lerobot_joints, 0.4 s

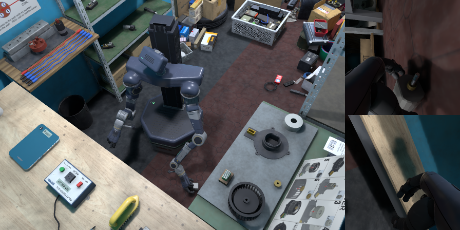R joints 41 22 -47 126 -7 -102 -2, 441 -268 411, 8 -37 -93, 100 2 7, 34, tips 15 22 124, 24 71 125, 6 71 126, -10 40 66, -21 39 59. L joints 25 39 -113 43 1 -69 79, 471 301 36, -17 62 -76, -97 -26 0, 76, tips 15 -1 124, 24 -92 125, 6 -92 125, -10 -40 66, -21 -39 60. Torso joints 24. Base. Camera 1137 572 2060, -51 -25 -82, -30 95 -10
{"right_j1.pos": 41.3, "right_j2.pos": 22.4, "right_j3.pos": -47.2, "right_j4.pos": 126.4, "right_j5.pos": -6.7, "right_j6.pos": -101.6, "right_j7.pos": -2.2, "right_grip.pos": 35, "right_thumb_x.pos": 14.7, "right_thumb_y.pos": 22.4, "right_thumb_z.pos": 124.1, "right_index_x.pos": 23.6, "right_index_y.pos": 71.0, "right_index_z.pos": 125.4, "right_middle_x.pos": 6.5, "right_middle_y.pos": 71.0, "right_middle_z.pos": 125.6, "right_ring_x.pos": -9.5, "right_ring_y.pos": 40.4, "right_ring_z.pos": 65.6, "right_little_x.pos": -21.3, "right_little_y.pos": 38.7, "right_little_z.pos": 59.4, "left_j1.pos": 25.4, "left_j2.pos": 39.1, "left_j3.pos": -112.6, "left_j4.pos": 43.4, "left_j5.pos": 1.1, "left_j6.pos": -68.5, "left_j7.pos": 78.8, "left_grip.pos": 79, "left_thumb_x.pos": 15.1, "left_thumb_y.pos": -1.2, "left_thumb_z.pos": 124.5, "left_index_x.pos": 23.8, "left_index_y.pos": -92.3, "left_index_z.pos": 125.3, "left_middle_x.pos": 6.0, "left_middle_y.pos": -91.8, "left_middle_z.pos": 125.2, "left_ring_x.pos": -9.7, "left_ring_y.pos": -39.8, "left_ring_z.pos": 65.7, "left_little_x.pos": -20.8, "left_little_y.pos": -38.8, "left_little_z.pos": 59.7, "t1.pos": 24.2, "forward.pos": 0.0, "left.pos": 0.0, "turn_left.pos": 0.0}

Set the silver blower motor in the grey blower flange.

{"right_j1.pos": 41.3, "right_j2.pos": 22.4, "right_j3.pos": -47.2, "right_j4.pos": 126.4, "right_j5.pos": -6.7, "right_j6.pos": -101.7, "right_j7.pos": -2.2, "right_grip.pos": 35, "right_thumb_x.pos": 14.6, "right_thumb_y.pos": 22.5, "right_thumb_z.pos": 124.1, "right_index_x.pos": 23.7, "right_index_y.pos": 71.0, "right_index_z.pos": 125.2, "right_middle_x.pos": 6.5, "right_middle_y.pos": 71.2, "right_middle_z.pos": 124.8, "right_ring_x.pos": -9.5, "right_ring_y.pos": 40.4, "right_ring_z.pos": 65.8, "right_little_x.pos": -21.2, "right_little_y.pos": 38.7, "right_little_z.pos": 59.4, "left_j1.pos": 25.2, "left_j2.pos": 38.6, "left_j3.pos": -112.5, "left_j4.pos": 41.9, "left_j5.pos": 0.7, "left_j6.pos": -67.2, "left_j7.pos": 79.3, "left_grip.pos": 68, "left_thumb_x.pos": 15.1, "left_thumb_y.pos": -9.2, "left_thumb_z.pos": 124.5, "left_index_x.pos": 23.7, "left_index_y.pos": -83.3, "left_index_z.pos": 125.3, "left_middle_x.pos": 6.0, "left_middle_y.pos": -83.8, "left_middle_z.pos": 125.2, "left_ring_x.pos": -9.7, "left_ring_y.pos": -39.9, "left_ring_z.pos": 65.5, "left_little_x.pos": -20.5, "left_little_y.pos": -38.8, "left_little_z.pos": 59.8, "t1.pos": 24.2, "forward.pos": 0.0, "left.pos": 0.0, "turn_left.pos": 0.0}
